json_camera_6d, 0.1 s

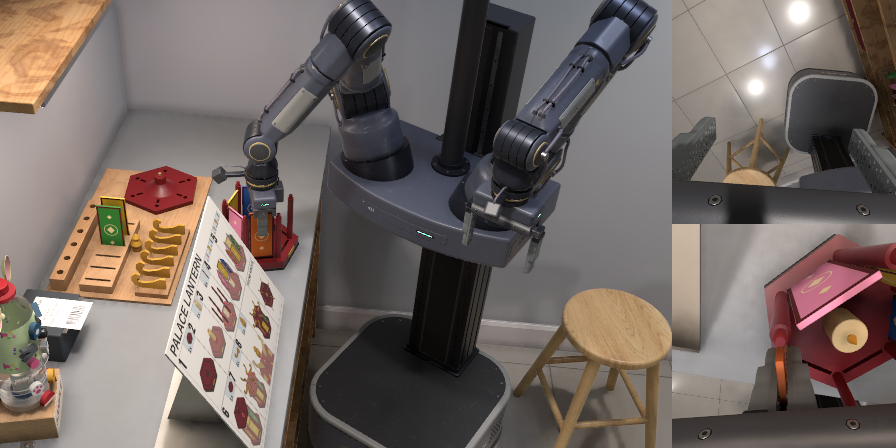R -160 9 1889, -5 78 62, -20 -62 76, 4. L 286 48 1551, -5 78 62, -82 -39 43, 110. Base. Camera 1292, 5 -78 -62
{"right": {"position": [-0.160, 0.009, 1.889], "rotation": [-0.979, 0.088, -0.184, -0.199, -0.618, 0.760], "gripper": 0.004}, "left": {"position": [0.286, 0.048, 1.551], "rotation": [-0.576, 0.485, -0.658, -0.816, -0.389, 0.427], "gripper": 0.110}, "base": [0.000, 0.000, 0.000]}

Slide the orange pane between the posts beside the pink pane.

{"right": {"position": [-0.160, 0.014, 1.893], "rotation": [-0.979, 0.088, -0.184, -0.199, -0.618, 0.761], "gripper": 0.000}, "left": {"position": [0.286, 0.048, 1.551], "rotation": [-0.576, 0.485, -0.658, -0.816, -0.388, 0.428], "gripper": 0.110}, "base": [0.000, 0.000, 0.000]}
